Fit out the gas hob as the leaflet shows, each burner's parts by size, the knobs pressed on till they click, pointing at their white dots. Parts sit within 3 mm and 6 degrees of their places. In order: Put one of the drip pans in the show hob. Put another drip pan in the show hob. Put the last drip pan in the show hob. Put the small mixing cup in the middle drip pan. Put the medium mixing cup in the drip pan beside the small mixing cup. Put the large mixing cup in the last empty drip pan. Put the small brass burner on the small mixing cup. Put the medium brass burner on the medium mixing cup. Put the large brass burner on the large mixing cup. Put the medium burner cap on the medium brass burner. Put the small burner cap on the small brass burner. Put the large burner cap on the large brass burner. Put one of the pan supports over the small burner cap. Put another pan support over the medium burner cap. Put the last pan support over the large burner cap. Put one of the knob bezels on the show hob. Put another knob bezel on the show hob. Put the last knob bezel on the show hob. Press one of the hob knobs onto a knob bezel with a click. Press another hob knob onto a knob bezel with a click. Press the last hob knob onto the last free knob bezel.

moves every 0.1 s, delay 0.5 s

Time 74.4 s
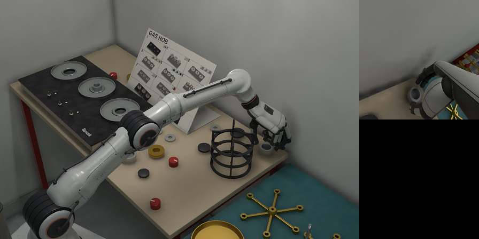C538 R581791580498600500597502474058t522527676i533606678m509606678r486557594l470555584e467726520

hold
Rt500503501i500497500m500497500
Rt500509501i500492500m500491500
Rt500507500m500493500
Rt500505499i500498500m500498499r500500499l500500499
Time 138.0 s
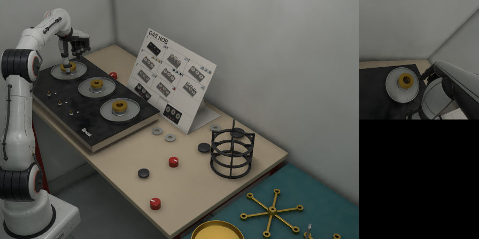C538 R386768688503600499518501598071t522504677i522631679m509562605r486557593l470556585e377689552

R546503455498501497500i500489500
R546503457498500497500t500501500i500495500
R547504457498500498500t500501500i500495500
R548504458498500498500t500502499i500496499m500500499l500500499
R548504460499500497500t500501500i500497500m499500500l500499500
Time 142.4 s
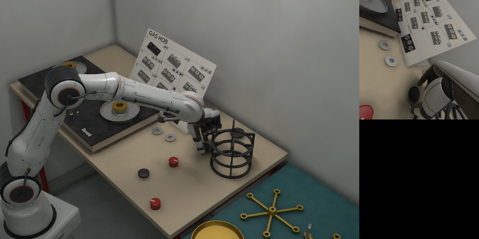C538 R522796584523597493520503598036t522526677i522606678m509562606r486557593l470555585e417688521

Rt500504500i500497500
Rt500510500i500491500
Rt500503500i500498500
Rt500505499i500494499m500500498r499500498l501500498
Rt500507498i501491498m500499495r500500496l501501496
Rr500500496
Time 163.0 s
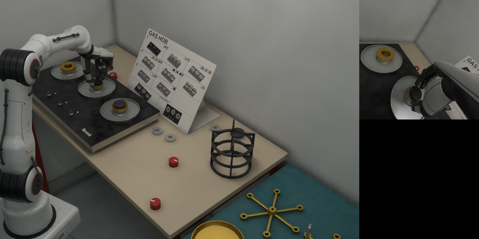C538 R411775668500600498538502592045t521533676i533600678m509601678r486558587l469557579e382683539

R500479499
R501481499r500499501l501499501
R501488499l501499501
Rl501499501
R500498499
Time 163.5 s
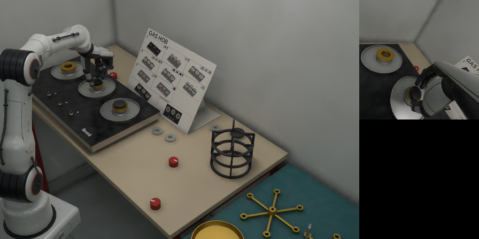C538 R411774668500600498538502592046t521533676i534600678m509601678r486558592l469557582e382683539

hold
hold
Rt500498501i500503501m500499499
Rt500488502i498514503m499487492
Rt500472502i495531502m498472470
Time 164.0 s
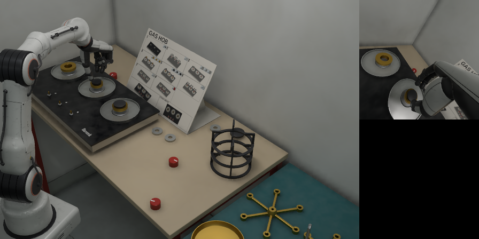C538 R411767668500600498538502592046t521533676i533600678m509601678r486557594l470555584e381682537

Rt500462500i493539499m499464445
Rt500465497i492527497m501476446
Rt501479496i493516496m501492468
Rm501498487
Rt500497499m500500493
Rm500501494
hold
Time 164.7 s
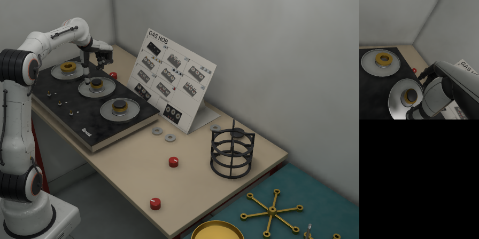C538 R411767668500600498538502592088t521493678i526642678m508562623r486557594l470555584e381682537

hold
hold
hold
hold
hold
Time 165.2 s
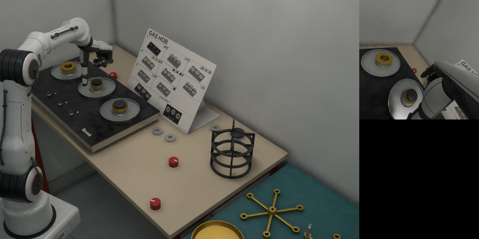C538 R411767668500600498538502592100t521484675i522648676m508562606r486557594l470555584e381682537

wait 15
R501489496t500510502i499490502
R503479492t500515502i499484502
R507470483500501499500t500515501i500485501
R512470473t500511500i500489500
R520474461499502498500t500510500i500490500
R526482451498503498500t500511500i500489500
R530492447498503498500t500511500i500490500
R533500447498503498500t500509500i500490500
R536507449498503498500t500509500i500496500
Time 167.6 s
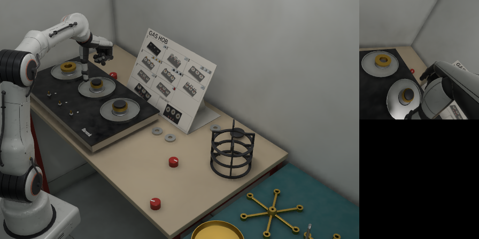C538 R412760664500600498539501592077t521498677i521632678m508562606r486557594l470555584e381680533

R538510451498503498500t500508500i500495500
R540511454497503498500t500499500
R543511457497503498500t500502499i500492499m500500497r500500498l500500498
R546512459498504497500t500502500i500498500m501500500r500500501l500500501
R549512462498504497500t500505500i500497500m500500499r500500499l501500500
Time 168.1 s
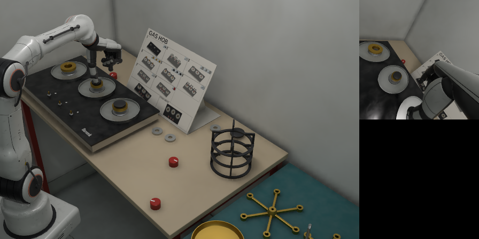C538 R426752640504600497543501590053t521515677i521616678m508562606r486557594l470555584e377676513

R551512467497503497500t500502500i500502500m500500501r500500501l501500501
R553512471497503497500m500500501
R555512475498503497500l500500501
R557511479498504497500
R559511484498504497500
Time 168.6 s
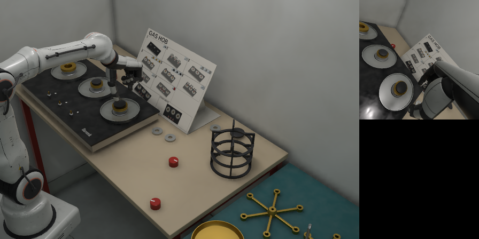C538 R449758615507600495548501587043t521521676i521608678m509562604r486557593l470555583e374675504

R559512488498503497500
R560512493499503496500
R561511497499503496500
R560511501499503496500
R560512504499504496500
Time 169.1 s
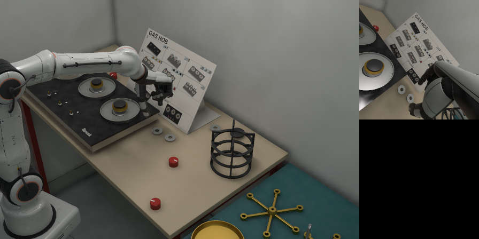C538 R481765599510599491554503584042t522523677i521610678m509562606r486557594l470555585e385676513

R560513508499504496500
R560513511499503496500
R557515513499503496500
R551517514499503496500
R545519515
